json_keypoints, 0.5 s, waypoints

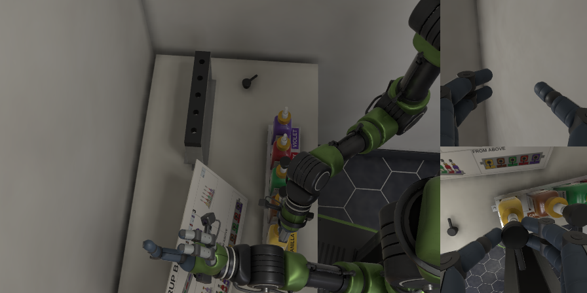R 278 92 271, 12 -6 -99, 8 -99 7, 21, tips 0 -20 144, 12 17 146, -12 19 146. L 460 323 735, 45 12 88, 85 23 -47, 50, tips 0 34 146, 12 -33 147, -12 -33 147. Base. Camera 311 484 1548, 13 -39 -91, -96 -29 -1
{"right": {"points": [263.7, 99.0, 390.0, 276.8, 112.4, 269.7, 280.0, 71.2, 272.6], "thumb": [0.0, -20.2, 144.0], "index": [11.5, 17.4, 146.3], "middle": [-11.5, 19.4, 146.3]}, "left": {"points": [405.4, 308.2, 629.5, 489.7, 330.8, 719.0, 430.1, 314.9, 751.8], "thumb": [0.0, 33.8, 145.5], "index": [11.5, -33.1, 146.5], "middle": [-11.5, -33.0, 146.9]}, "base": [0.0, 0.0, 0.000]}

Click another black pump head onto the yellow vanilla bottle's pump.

{"right": {"points": [263.1, 98.9, 367.5, 276.6, 104.6, 247.6, 278.7, 78.2, 249.5], "thumb": [0.0, 3.6, 133.3], "index": [11.5, -2.2, 137.7], "middle": [-11.5, -2.5, 137.2]}, "left": {"points": [405.2, 307.7, 629.7, 489.7, 330.4, 719.1, 429.7, 314.4, 752.1], "thumb": [0.0, 34.1, 145.6], "index": [11.5, -33.3, 146.7], "middle": [-11.5, -33.5, 146.9]}, "base": [0.1, 0.0, 0.000]}
